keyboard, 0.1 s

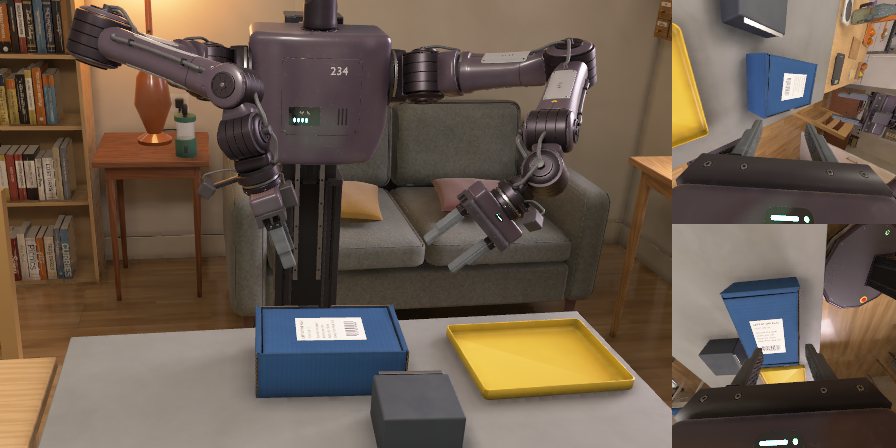R -59 508 1105, 34 94 1, -10 3 99, 60. L 203 503 1120, -74 67 -7, -67 -74 -6, 60. Base. Camera 1493, 2 38 92, 100 -4 0

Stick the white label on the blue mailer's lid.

esc
